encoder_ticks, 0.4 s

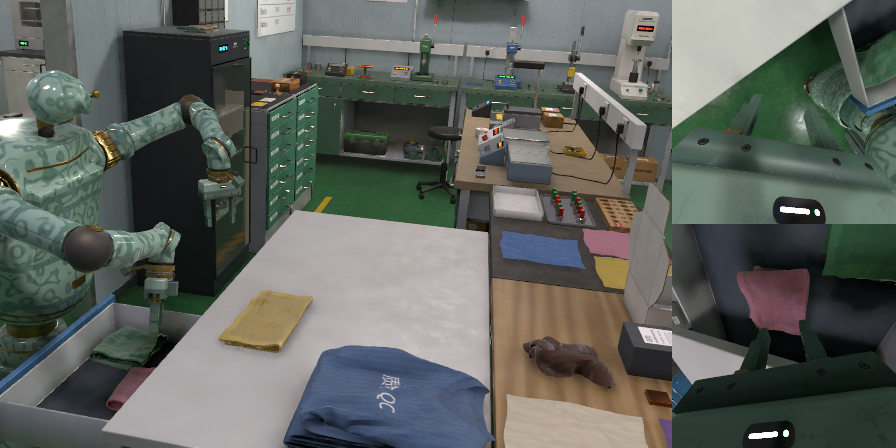R joints 95 18 -106 107 115 -116 115, 425 -106 805, 5 -35 -94, -26 90 -35, 41. L joints 134 54 -121 118 -104 93 -15, 450 258 960, 1 0 -100, -71 -71 -1, 60. Torso joints 250. Base. Camera 1112 -1409 1599, -18 92 -34, 98 21 5
3126,2251,837,3266,3352,723,3358,41,3569,2666,667,3394,864,3102,1876,60,250,0,0,2048

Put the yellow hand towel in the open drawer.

3113,2328,897,3329,3325,738,3197,45,3569,2666,666,3395,863,3103,1876,60,250,0,0,2048
